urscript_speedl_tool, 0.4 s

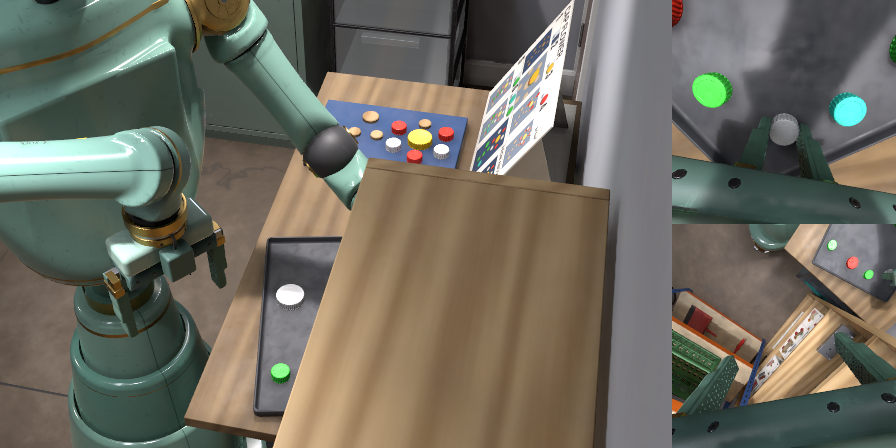R -215 870 771, 0 100 0, 80 0 61, 110. L 123 1327 1025, -1 100 -1, 71 1 71, 30. Base. Camera 1348, -2 70 72, 100 3 0

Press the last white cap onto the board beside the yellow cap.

speedl(in_tool([0.000, 0.000, 0.000, 0.00, 0.00, 0.00]), a=5) # right
rq_move(0) # right
speedl(in_tool([0.022, 0.022, -0.119, 0.00, 0.00, 0.02]), a=5) # left
rq_move(209) # left
set_base([0.000, 0.000, 0.000])
